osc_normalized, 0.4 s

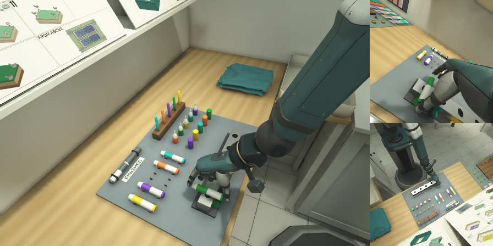R 540 178 866, 0 20 -98, 100 5 1, 62, tips 15 -6 125, 15 99 126, 6 45 63. Camera 434 451 1383, 38 -62 -68, -87 -49 -4

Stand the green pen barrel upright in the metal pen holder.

[0.000, -0.001, 0.135, 0.000, 0.000, 0.000, -0.49, 0.000, -0.034, -0.010, 0.000, 0.038, -0.010, 0.000, -0.012, 0.060]
